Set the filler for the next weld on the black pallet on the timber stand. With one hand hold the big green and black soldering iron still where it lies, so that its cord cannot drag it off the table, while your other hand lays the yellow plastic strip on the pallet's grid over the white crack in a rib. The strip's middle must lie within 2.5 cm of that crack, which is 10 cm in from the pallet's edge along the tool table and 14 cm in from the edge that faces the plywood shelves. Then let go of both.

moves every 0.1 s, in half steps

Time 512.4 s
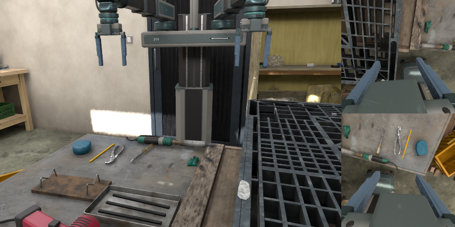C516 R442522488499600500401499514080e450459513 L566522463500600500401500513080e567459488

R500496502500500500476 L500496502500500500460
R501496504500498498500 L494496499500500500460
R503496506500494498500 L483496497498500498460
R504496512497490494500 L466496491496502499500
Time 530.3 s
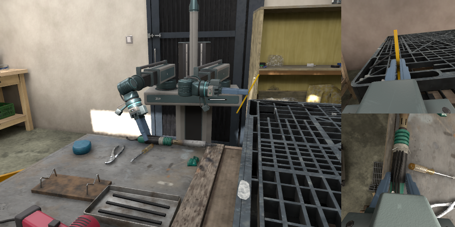C516 R472602497536587467470477407031e457547542 L573548485594502467467500406007e524547529

L529502493500498502500
L537506492501498504500
L539510489501500506500
L541510489501500506500
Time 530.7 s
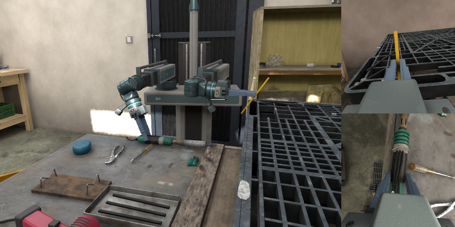C516 R472602497536587467470477407031e457547542 L580550483595505468468500405008e530547527

L543512489501500506505
L543514489501500508500
L541514489503500508500
L539516489503500508500
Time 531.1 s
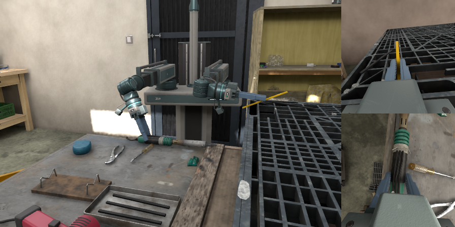C516 R472602497536587467470477407031e457547542 L588553480594510468468500405008e537547524

L535516490501502508500
L531516491501502508500
L527514493503500508500
L523514494503500508500
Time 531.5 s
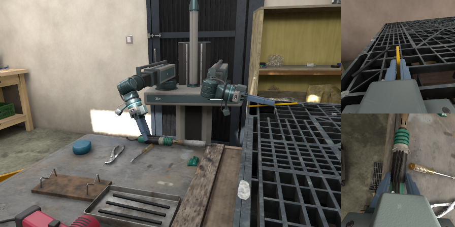C516 R472602497536587467470477407031e457547542 L596558478593518468468500405008e543547522

L517510495501500506500
L514508498501500506500
L510506498
L508502501
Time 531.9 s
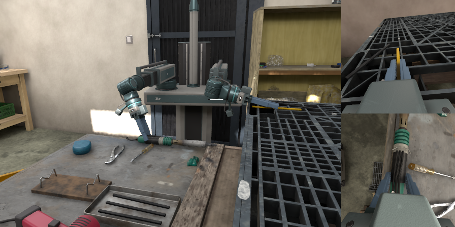C516 R472602497536587467470477407031e457547542 L599561476592522469468500405007e546547521

L504498501500500500500
hold
hold
L500498502500500500519
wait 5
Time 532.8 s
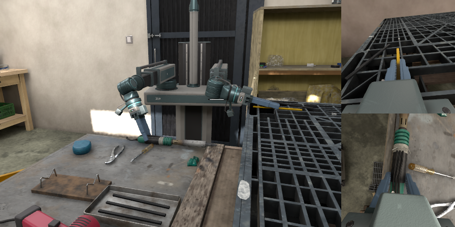C516 R472602497536587467470477407031e457547542 L599561476592522469468500405008e547547521

hold
L500498502
L500496502
L500490502500500498500
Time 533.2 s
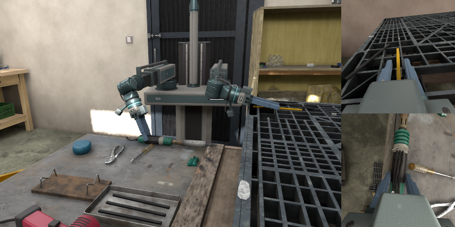C516 R472602497536587467470477407031e457547542 L599561476592522469468500405026e547547521

L498484502499500494500
L496476503496500490500
L493470505496500488540
L487466508496500487540
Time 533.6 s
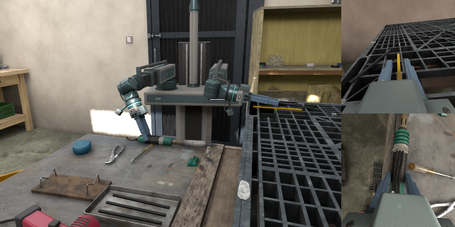C516 R472602497536587467470477407031e457547542 L598556477594514468468500405026e545547521

L481466509496500487540
L475468510496500487540
L471470511496500488537
L471474511496500490500
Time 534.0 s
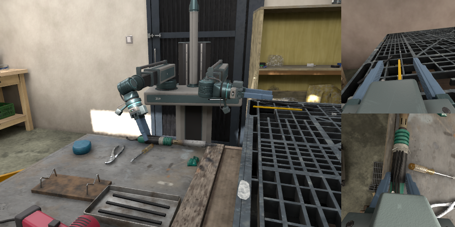C516 R472602497536587467470477407031e457547542 L592550479595504468468501405066e540547523

R500496500500500500525 L475478510497500492500
L483484509497500494500
L491490506
hold
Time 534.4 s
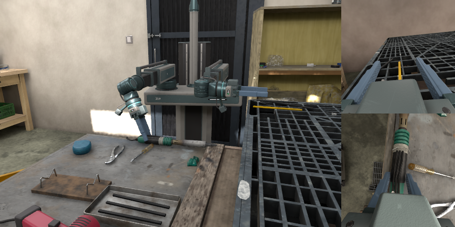C516 R472602497536587467470478407042e457547542 L589548480595501468468500405080e537547524

hold
hold
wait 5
R500488502e500492502 L500488502e500492498
R500474502e500476502 L500474502e500476498
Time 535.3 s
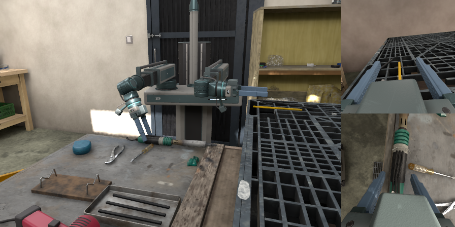C516 R472601497536587467470478407056e457546542 L589547480595501468468500405080e537546524

R500458502e500464502 L500458502e500464498
R500446502e497458505 L500446502e500458498
R500440502e495456507 L500440502e500456498
R500442502e497456505 L500444502e500456498
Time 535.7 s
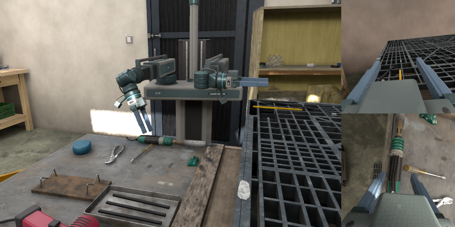C516 R472591497537587466470477407056e457537542 L589537480595499468468500405080e537537524

R500446502e500458502 L502448502e500458498
R500446502e500458502 L502450502e500458498
R502448502e500458500 L500450502e500458498
R500454502e504458497 L500458502e500458498
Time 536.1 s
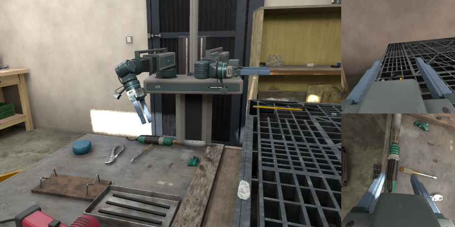C516 R472581497537587466470477407056e457527543 L589527480595499468468500405080e537527524

R500470502e505468495 L500472502e500468498
hold
hold
hold
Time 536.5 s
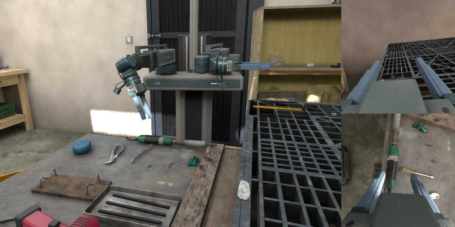C516 R472578497536587467470478407056e457523542 L589524480595501468468500405080e537523524

L501498504
hold
hold
hold
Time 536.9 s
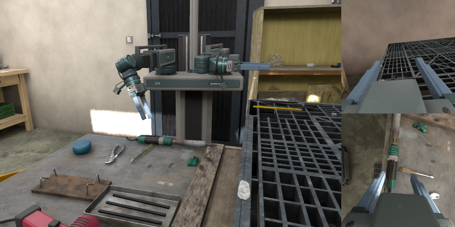C516 R472578497536587467470478407056e457523542 L589524480595501468468500405080e537523525

hold
hold
hold
hold
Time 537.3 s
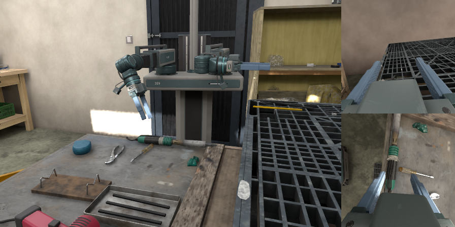C516 R472578497536587467470478407056e457523542 L589524480595501468468500405080e537523524

hold
hold
hold
hold
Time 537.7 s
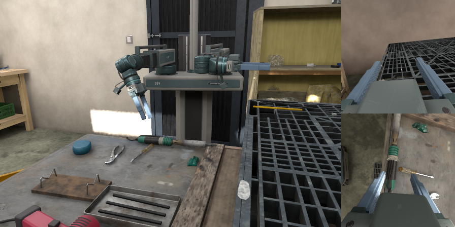C516 R472578497536587467470478407056e457523542 L589524480595501468468500405080e537523524

done
